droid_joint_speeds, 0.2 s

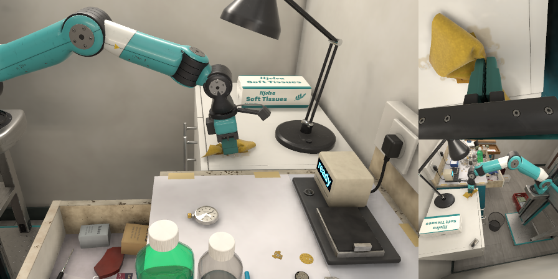R joints 7 59 57 -1 52 -3, 877 -177 817, 21 -1 -98, -5 -100 0, 2. Torso joints 558. Camera 759 -980 1318, 7 86 -51, 100 -6 3

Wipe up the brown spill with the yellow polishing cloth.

[-0.27, -0.02, 0.04, 0.09, -0.02, 0.19, 0.98, 0.000]
